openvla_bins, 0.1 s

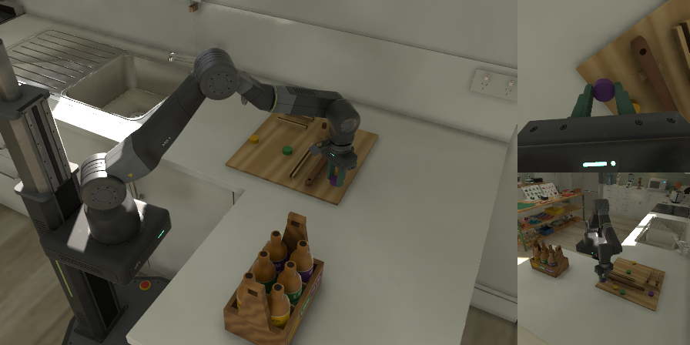R 232 20 1446, 0 75 66, -53 -56 64, 32. Camera 1924, 0 -76 -65

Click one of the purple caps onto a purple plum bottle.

120 128 111 128 128 128 51
